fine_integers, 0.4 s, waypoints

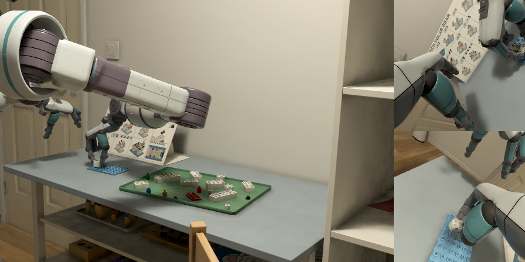R 653 -32 41, 0 0 -100, 22 98 0, 14, tips 23 33 153, 25 79 154, 9 56 79. L 679 148 142, 40 26 -88, -84 48 -24, 119, tips 22 14 152, 30 -130 154, 6 -130 154. Camera -1048 -1081 567, 92 34 -20, 35 -94 3
65303,-3212,4053,3461,31224,23,1351,2303,3339,15306,2494,7855,15436,873,5605,7895,67932,14782,14215,-13838,22483,207,11900,2155,1355,15194,2991,-12967,15357,582,-13018,15446

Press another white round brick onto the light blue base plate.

65993,-3141,4041,3845,31014,-612,21,2736,6248,14391,2822,5270,14487,875,5615,7896,67937,14800,14191,-13840,22484,206,11900,2155,1355,15194,2991,-12966,15357,582,-13018,15446
